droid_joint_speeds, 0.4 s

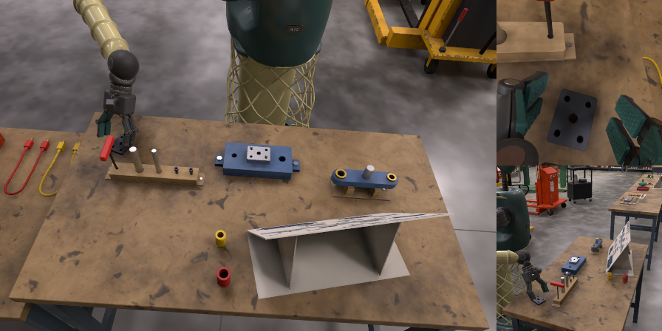R joints 104 107 66 130 53 67 62, 512 -630 917, 45 -26 -85, -51 -86 -1, 82. Torso joints 664. Camera 1292 -350 1744, -60 12 -79, 13 99 6

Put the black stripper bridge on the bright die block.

[0.00, 0.01, -0.01, -0.01, 0.00, -0.01, -0.01, 0.27, 0.000]
